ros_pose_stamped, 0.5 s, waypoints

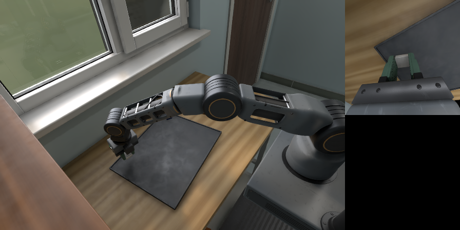R 605 343 71, 15 -2 -99, -15 -99 -1, 29. Base. Camera 106 545 689, 54 -51 -67, -75 -66 -9
pose: {position: {x: 0.6048, y: 0.3434, z: 0.0714}, orientation: {x: 0.994, y: -0.074, z: 0.076, w: 0.002}}
gripper: {position: 0.0292}
base: {forward: 0.0000, left: 0.0000, turn_left: 0.000}

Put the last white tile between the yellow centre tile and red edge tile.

pose: {position: {x: 0.5674, y: 0.1492, z: 0.0795}, orientation: {x: 0.997, y: 0.002, z: 0.073, w: -0.002}}
gripper: {position: 0.0244}
base: {forward: 0.0000, left: 0.0000, turn_left: -0.001}
